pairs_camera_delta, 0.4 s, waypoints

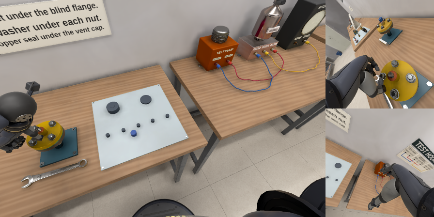R 215 -255 320, 0 61 79, -17 -78 60, 96, tips 15 -12 123, 21 106 124, 4 106 125, -13 107 122, -28 104 102. L -456 114 520, 0 61 79, 99 -10 8, 13, tips 17 -27 107, 17 -67 108, 6 -43 74, -10 -40 66, -21 -39 59. Camera 606, 0 -61 -79

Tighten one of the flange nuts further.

R: position x=+0 y=+0 z=+0 | L: position x=+0 y=+5 z=+6 rotation rx=+0.1 ry=-9.0 rz=-11.6 grip=+1 thumb thumb_x=+0 thumb_y=+0 thumb_z=+0 index index_x=+0 index_y=+0 index_z=+0 middle middle_x=+0 middle_y=+0 middle_z=+0 ring ring_x=+0 ring_y=+0 ring_z=+0 little little_x=+0 little_y=+0 little_z=+0
